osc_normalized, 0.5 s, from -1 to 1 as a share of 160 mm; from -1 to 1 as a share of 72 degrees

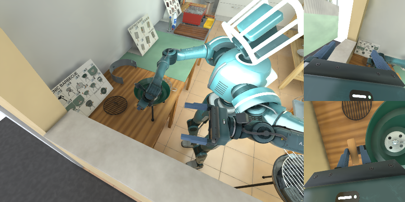R 555 17 216, 37 -22 -91, -51 -86 0, 32. L 394 320 530, 95 -30 -7, -30 -95 1, 110. Base. Camera 525 557 941, -5 -62 -78, -100 7 0

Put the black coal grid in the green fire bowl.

[-0.080, 0.055, 0.376, 0.000, 0.000, 0.000, 0.42, 0.000, 0.000, 0.000, 0.000, 0.000, 0.000, -1.00, 0.000, 0.000, 0.000]
